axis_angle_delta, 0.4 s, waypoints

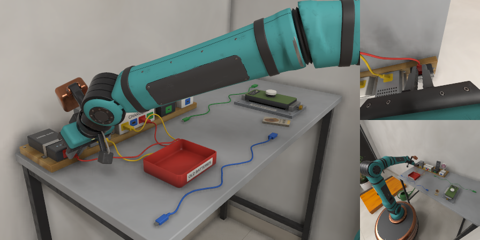R 729 108 46, 66 -9 -75, 13 99 0, 12. Camera 131 576 431, 49 -78 -39, -85 -53 0

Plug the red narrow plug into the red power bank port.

position: 1.1 -0.2 0.0; rotation: -0.19 -0.98 -0.03 0.6; gripper: 0.0
